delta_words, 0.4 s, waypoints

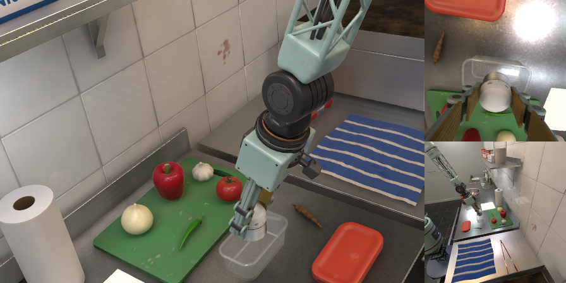R -9 692 763, -29 94 20, -61 -2 -80, 60. Camera 801, -7 55 83, 99 12 0

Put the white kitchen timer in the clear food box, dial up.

R right 1 down 47 tipaway 1 tipright 1 close 6
